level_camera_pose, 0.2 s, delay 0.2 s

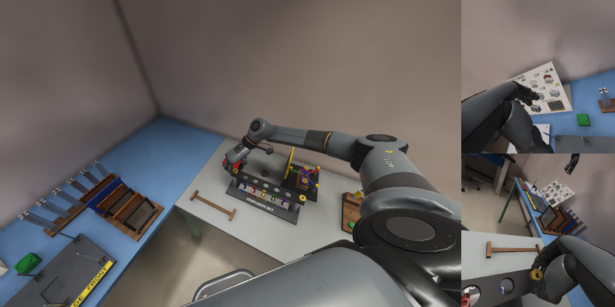R 23 574 418, -2 100 -4, -93 -3 -36, 16, tips 16 29 123, 25 62 124, 6 62 125, -14 42 56. L -663 364 27, 0 100 0, 100 0 7, 96, tips 17 13 122, 29 -106 123, 6 -107 125, -18 -107 121. Base. Head -17 48. Camera 721, 0 74 67, 100 0 0
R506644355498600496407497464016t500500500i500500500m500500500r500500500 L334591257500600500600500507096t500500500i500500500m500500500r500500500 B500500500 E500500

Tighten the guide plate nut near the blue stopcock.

R506644354496600498400496501002t504529488i499484494m500483491r500500501
